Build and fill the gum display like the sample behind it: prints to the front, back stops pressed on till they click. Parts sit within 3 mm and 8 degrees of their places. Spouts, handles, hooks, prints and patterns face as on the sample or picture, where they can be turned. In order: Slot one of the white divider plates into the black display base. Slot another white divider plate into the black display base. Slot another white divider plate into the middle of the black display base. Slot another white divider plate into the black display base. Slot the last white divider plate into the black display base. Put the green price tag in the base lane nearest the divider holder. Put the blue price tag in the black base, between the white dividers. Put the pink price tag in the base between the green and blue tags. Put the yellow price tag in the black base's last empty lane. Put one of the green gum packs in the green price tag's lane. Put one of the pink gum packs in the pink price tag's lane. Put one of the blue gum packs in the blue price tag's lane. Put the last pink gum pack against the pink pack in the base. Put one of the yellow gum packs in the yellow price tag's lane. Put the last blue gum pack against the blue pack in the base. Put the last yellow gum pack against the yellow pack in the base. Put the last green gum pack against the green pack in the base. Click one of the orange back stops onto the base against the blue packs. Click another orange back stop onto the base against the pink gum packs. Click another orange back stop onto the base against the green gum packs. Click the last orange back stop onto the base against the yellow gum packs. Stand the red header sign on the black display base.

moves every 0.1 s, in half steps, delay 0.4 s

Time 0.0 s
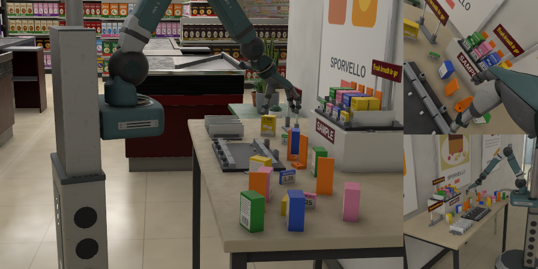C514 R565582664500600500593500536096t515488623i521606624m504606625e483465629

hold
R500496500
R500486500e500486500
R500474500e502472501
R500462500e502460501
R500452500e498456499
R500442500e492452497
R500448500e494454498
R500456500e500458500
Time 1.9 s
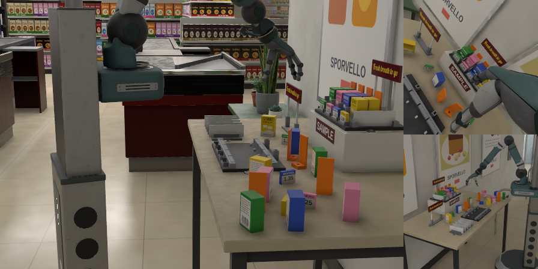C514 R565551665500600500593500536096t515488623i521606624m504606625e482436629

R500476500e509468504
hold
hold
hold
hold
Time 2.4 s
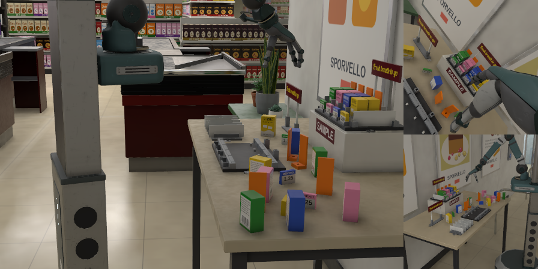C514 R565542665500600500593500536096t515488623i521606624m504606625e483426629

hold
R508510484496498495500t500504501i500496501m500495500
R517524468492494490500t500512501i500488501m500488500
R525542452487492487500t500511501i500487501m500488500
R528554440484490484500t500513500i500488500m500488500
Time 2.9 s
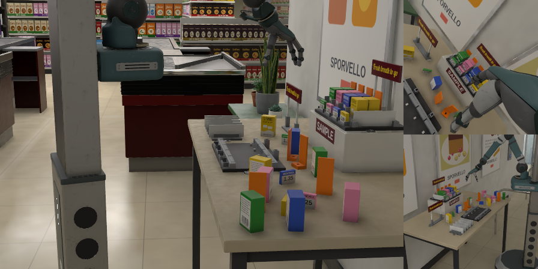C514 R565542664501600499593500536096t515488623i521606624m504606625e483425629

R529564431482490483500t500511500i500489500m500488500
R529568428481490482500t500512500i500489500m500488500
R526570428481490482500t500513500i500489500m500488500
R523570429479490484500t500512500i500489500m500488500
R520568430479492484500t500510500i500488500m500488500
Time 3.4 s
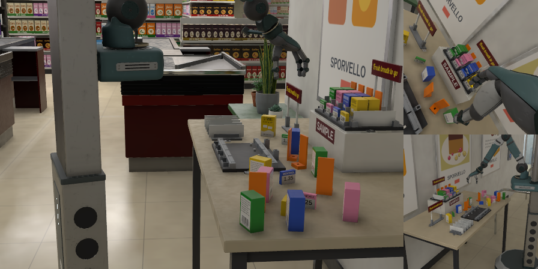C514 R572554651513599489590494544070t515504624i521589626m504590625e493430628

R518560433481494485500t500509500i500487500m500488500
R513546444483494489500t500509500i500487500m500488500
R508530459487496491500t500510500i500494500m500495500
R503514478493498496500t500509500i500495500m500494500
Rt500504499i500494499m500497499
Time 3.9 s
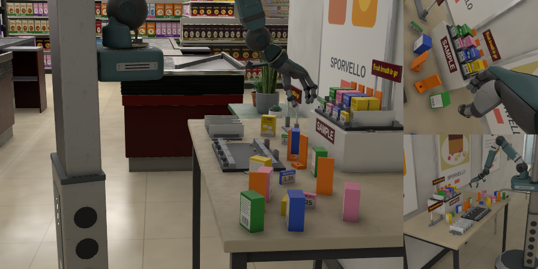C514 R579572633528592473585489552035t515520625i521570626m504571625e509443624

Rt502517494i499485495m500491497
Rt500505499i500496499m500498500
Rt500499501i500504501m500500501
Rt500501500i500502500m500500501 B500500506
Rt499496501i500505501m500501500 B500500517
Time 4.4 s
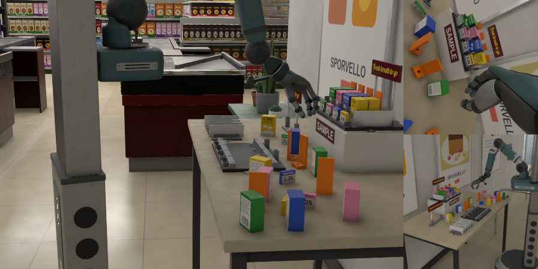C514 R580576627532589468583490554005t516537622i521554623m504559624e513447623

Rm500501500 B500500531
R499500502 B500500543
R499500502t500498501 B500500553
R499500502 B500500562
B500500568
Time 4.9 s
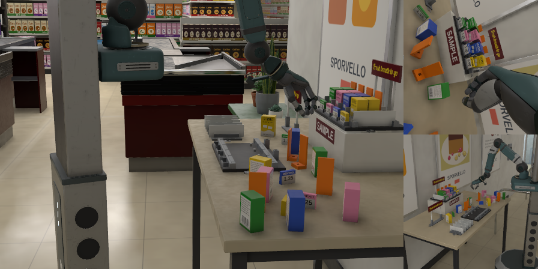C514 R579576636534589470580490559012t515534624i521560625m504561625e512446626

B500500574
B500500578
R499500502 B500500579
B500500578
B500500576
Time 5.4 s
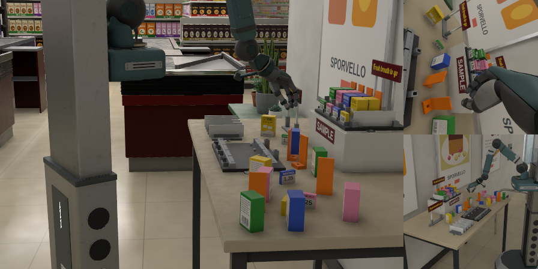C514 R568576671540589480563490577014t515533624i521561625m504561625e507446644

B500500571
B500500564
B500500555
R501498498 B500500545
B500500534
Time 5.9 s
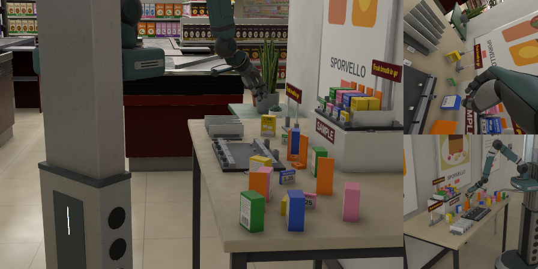C514 R548576702544589490541489590014t515533624i521561625m504561625e495447663

B500500522
B500500511
R503502499 B503500511
B509500523
R501500503 B515501542
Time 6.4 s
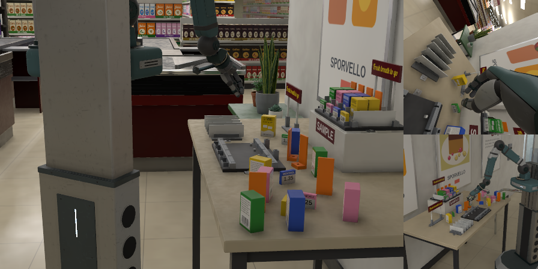C514 R533576719545589497527489596014t515533624i521561625m504561625e486446671

B519501556
R498500503 B522501564
R498500499 B522501564
B520501559
B516501546
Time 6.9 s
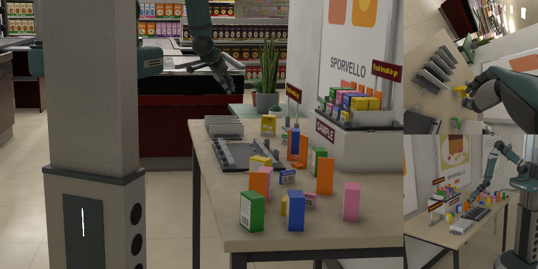C514 R523576734545589502516489598014t515533624i521561625m504561625e481446681

B511500530
R501498498
R502498497
hold
hold
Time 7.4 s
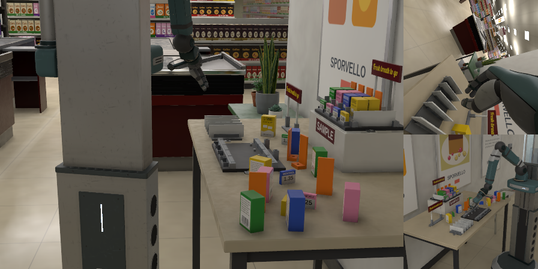C514 R501576757544589510497490599014t515533624i521561625m504561625e471446698

hold
R515512496499498494500
R533526486499496487500
R553542478500496478500
R567554472499494473500
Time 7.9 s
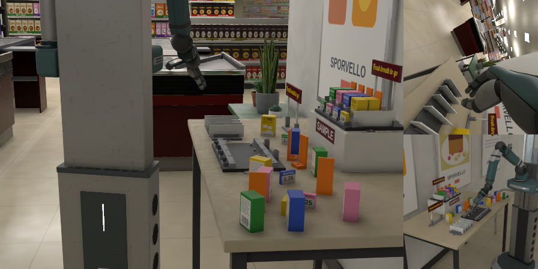C514 R502576757544589511497490599014t515533624i521561625m504561625e470446698

R570564467496494471500
R568570463496494471500
R557574468495496475500
R544578474496498481500
R525564483498498489500
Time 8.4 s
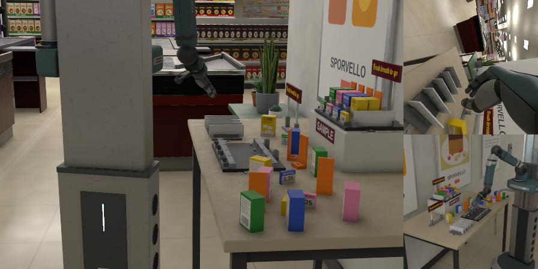C514 R517589751562578511491493599014t515533624i521561625m504561625e481459702

R513546492499500494500
R504524498
hold
hold
hold
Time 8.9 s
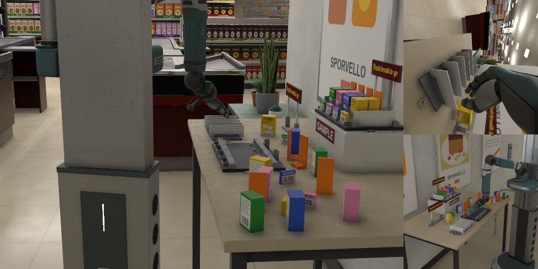C514 R526605746571570510488497599014t515533624i521561625m504561625e490477706

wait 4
R498514499
R497530501
R497536501501498498500
R497536501
R500532500
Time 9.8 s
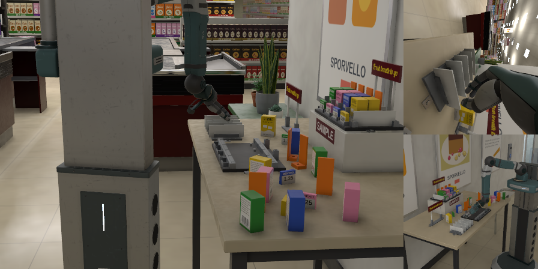C514 R526607746571570510488497599014t515533624i521561625m504561625e491479706

R500528500
R500516500
R498506499
hold
hold
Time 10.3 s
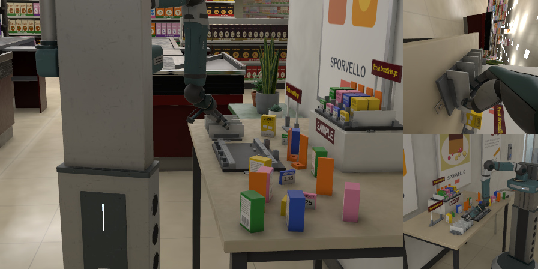C514 R526615746571569511488497599014t515533624i521561625m504561625e492489708

Rt500505500i500496500m500495500
hold
Rt500505500i500496500m500495500
Rt500504500i500495500m500495500
Rt500504500m500495500
Rt500504500i500495500m500495500
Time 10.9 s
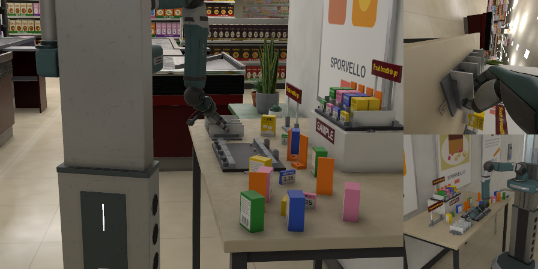C514 R525616746571569511488497599008t515536624i521559625m504558625e492489708

Rt500502500i500498500m500499500
Rt500506498i500497499m500499499
Rt501508497i500497498m500499498
Rt501509497i500495498m500496498
R500498500i500494498
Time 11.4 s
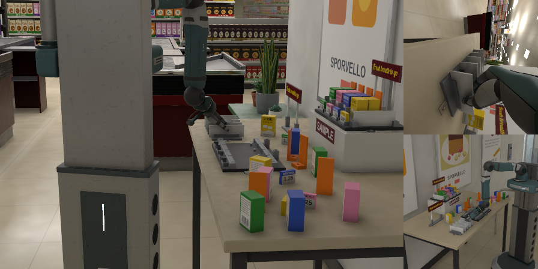C514 R525616746571569511488497599001t515538625i521554626m504553626e492489708

R500484500
R502466501
R500446500
R500430500
R500418500
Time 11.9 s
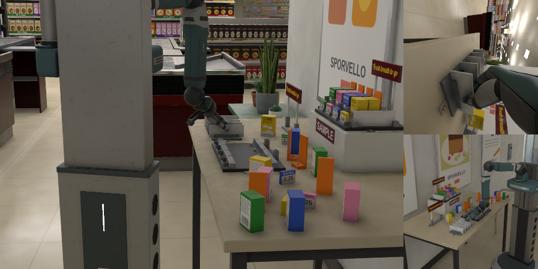C514 R525615746571569511488497599000t515539625i521554625m504554626e492488708

R503412499
R503428499
R501452498
R501476498
R502492501500500500500
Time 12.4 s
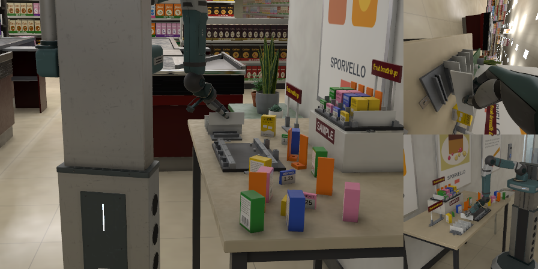C514 R525596746571569511488497599000t515539625i522554626m504553626e488470704

hold
hold
B500500499
B500500490
B500500474
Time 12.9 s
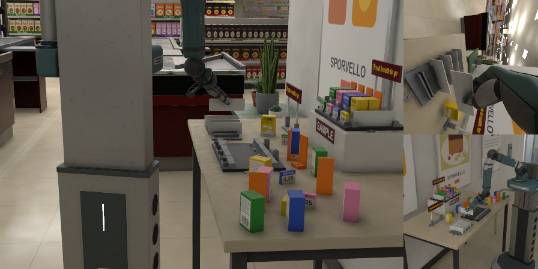C514 R525589746571569511488497599000t515539625i522554626m504553626e487464701

R503500499 B500500461
R504500498 B500500462
R501500498 B500500477
B498500494
R496500502 B492500505
B483500510
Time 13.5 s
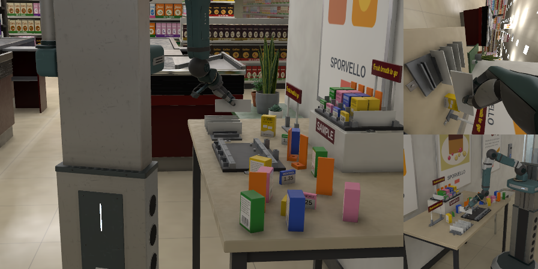C514 R537589737572569504497497600000t515539625i522554626m504553626e494464697

B474500513
R499496494 B466500516
B459499519
B453499524
B447499527
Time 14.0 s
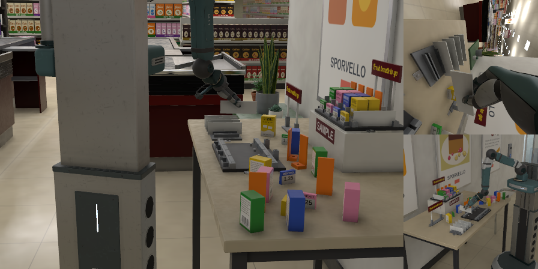C514 R534590735572569505496497600000t515539625i522554626m504553626e491464692

B442499530
R498500499 B436498534
B433498537
B430498538
R500498500 B429498538
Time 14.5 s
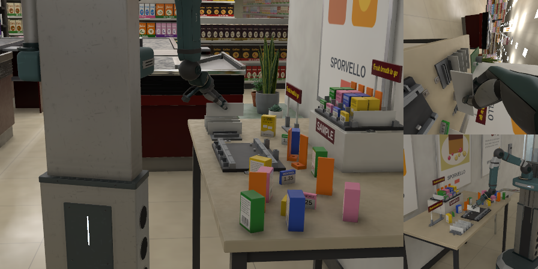C514 R517590716571569512486497599000t515539625i522554626m504553626e479464671

B427497540
B428497540
R500500500 B429497538
B431498536
B434498534
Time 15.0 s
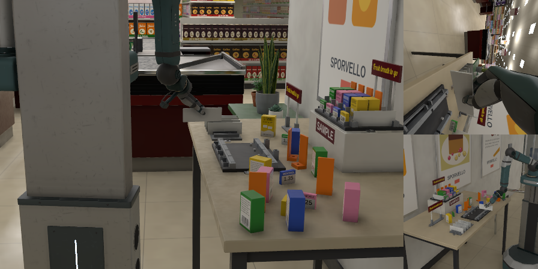C514 R497589692569569521474497596000t515539625i522554626m504553626e463464639

B438498533
B443498532
B449498527
B455499523
B462499519
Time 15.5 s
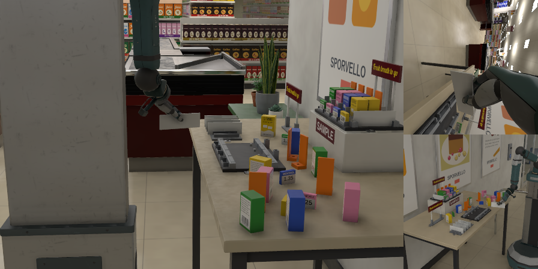C514 R479589664565569530461497592000t515539625i522554626m504553626e454464607

B470499516
R502500501 B478499512
B487499507
R501502503 B495499502
B499499493
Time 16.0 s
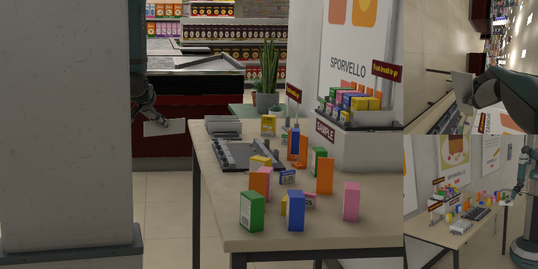C514 R469589643562569537452497588000t515539625i522554626m504553626e450464587

B500499478
R503500499 B500499461
B500499447
R503500499 B500500437
B500500432
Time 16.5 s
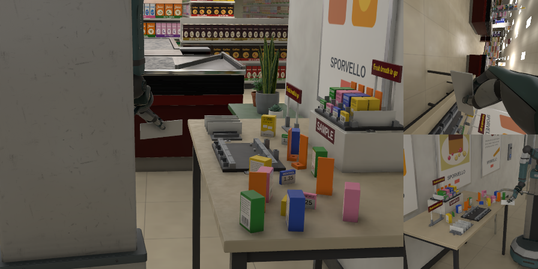C514 R472590638563569535453497588000t515539625i522554626m504553626e452464583

B500500431
R501498498500500500500 B500500436
B500499444
R500500500 B499499459
B499499475
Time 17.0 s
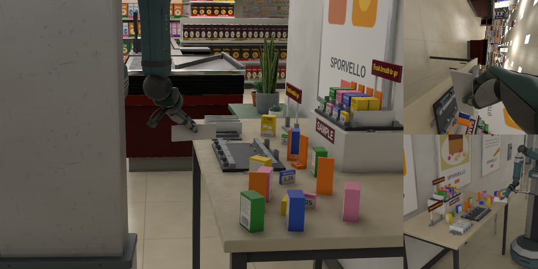C514 R504589626569569520475497597000t515539625i522554626m504553626e472464577

R497500501
hold
R499500502
hold
hold
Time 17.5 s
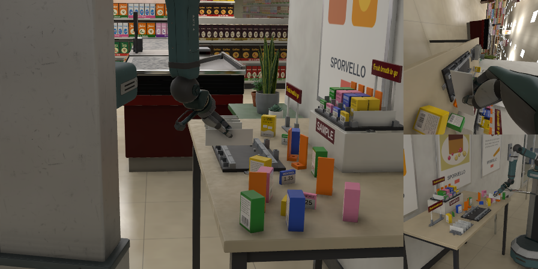C514 R521589615571569511488497599000t515539625i522554626m504553626e483464571

R512506515 B500500500
R527514535498500499500
R542522557496498499500
R551528572
R557532581497498501500
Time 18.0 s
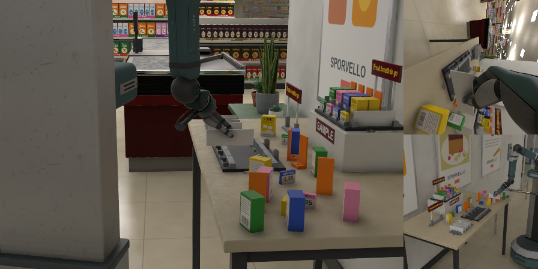C514 R521590616571569511488497599000t515539625i522554626m504553626e482464571

R557536581496498499500
R551544575
R543550565498498499500
R527550542
R511542519
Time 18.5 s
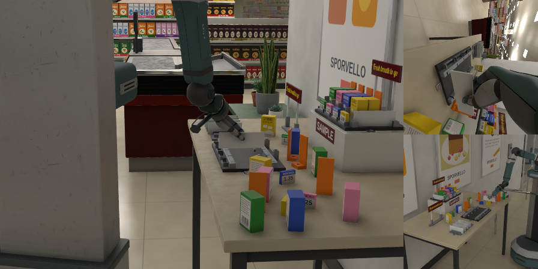C514 R535598635571569509486501599000t516539625i522554626m504553626e485476575

R499524504
hold
hold
R499500502
hold
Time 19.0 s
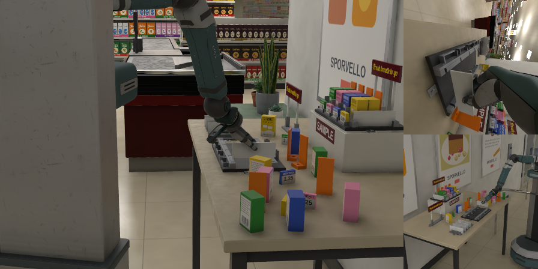C514 R542609644571569509486502599000t516539625i522554626m504553626e487491578

hold
hold
hold
R497502498
R495506497498498499500
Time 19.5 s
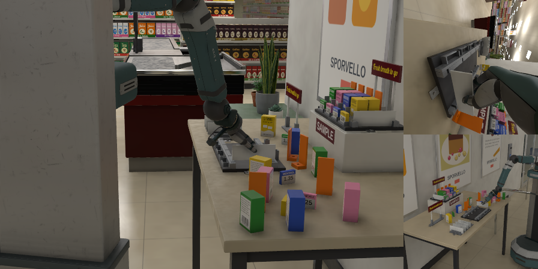C514 R542609645572569510485501599000t516539625i522554626m504553626e487491578

R497514498
R500522500
R500524500
R498524499
R497516498
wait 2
